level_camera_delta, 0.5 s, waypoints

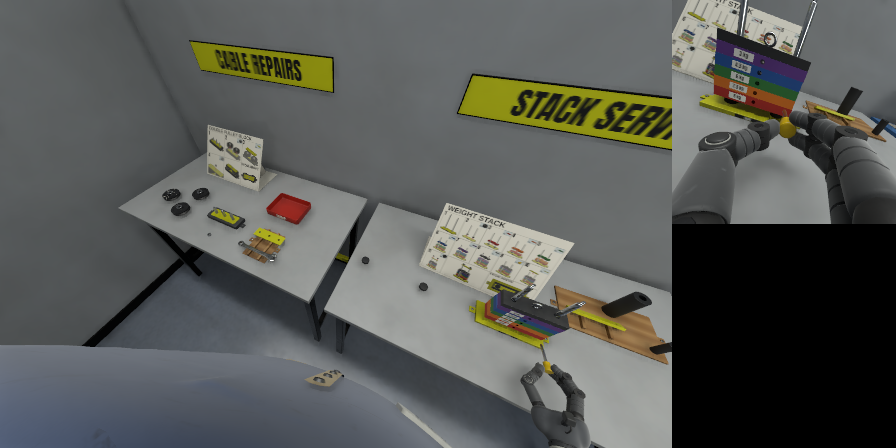R 636 810 112, 42 14 90, 89 -26 -38, 10, tips 0 -16 175, 15 16 177, -15 17 177. Base. Camera 883, 0 75 66, 100 1 0

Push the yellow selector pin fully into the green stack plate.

R453493518519502514490t500517492i500487495m500485494 B500500500
